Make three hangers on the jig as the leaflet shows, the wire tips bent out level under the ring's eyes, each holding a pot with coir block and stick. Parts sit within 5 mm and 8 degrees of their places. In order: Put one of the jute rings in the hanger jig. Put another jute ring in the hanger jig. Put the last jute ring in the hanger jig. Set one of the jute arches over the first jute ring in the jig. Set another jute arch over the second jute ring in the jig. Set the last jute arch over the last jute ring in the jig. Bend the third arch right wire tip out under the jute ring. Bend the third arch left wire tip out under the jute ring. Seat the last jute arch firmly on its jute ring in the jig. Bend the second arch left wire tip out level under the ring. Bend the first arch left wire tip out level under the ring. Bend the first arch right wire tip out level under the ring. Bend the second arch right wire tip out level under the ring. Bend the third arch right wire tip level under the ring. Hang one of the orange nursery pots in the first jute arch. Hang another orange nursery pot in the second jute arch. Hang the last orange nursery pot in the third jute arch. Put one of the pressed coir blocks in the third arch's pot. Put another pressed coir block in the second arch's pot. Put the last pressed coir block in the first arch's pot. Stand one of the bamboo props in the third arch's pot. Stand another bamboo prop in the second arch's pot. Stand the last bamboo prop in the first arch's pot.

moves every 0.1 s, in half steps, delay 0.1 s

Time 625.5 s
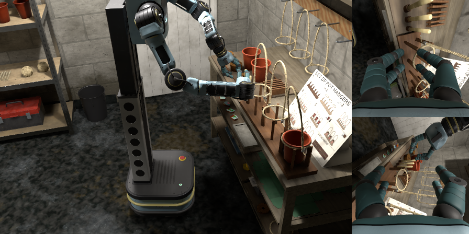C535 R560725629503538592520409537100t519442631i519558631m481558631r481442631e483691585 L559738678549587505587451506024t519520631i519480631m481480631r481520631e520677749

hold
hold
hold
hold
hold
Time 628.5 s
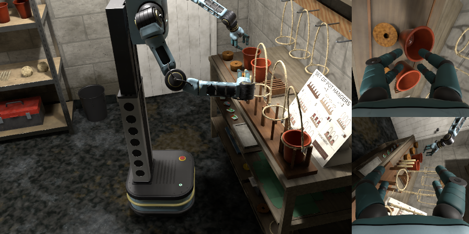C535 R560725629503538592520409537100t519442631i519558631m481558631r481442631e482691585 L586748777542589520579453539030t519523631i519477631m481477631r481523631e501661792

L496542498
hold
hold
hold
hold
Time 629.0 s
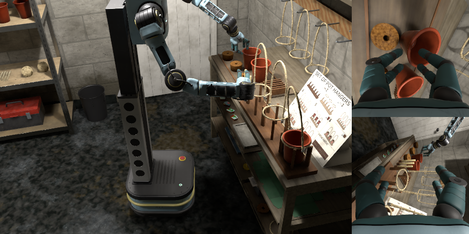C535 R560725629503538592520409537100t519442631i519558631m481558631r481442631e482691585 L585753776542588520579453539030t519523631i519477631m481477631r481523631e502663790

hold
hold
hold
L498498497
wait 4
L506516503
L513532506t500496500i500505500m500505500r500495500
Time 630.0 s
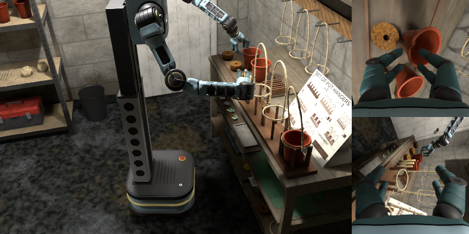C535 R560725629503538592520409537100t519442631i519558631m481558631r481442631e482691585 L585753776542588520579453539030t519523631i519477631m481477631r481523631e502663790

L518544510
L519542509t500496500i500505500m500505500r500495500
L513530506t500496500i500505500m500505500r500495500
Lt500496500i500505500m500505500r500495500
Lt500496500i500505500m500505500r500495500
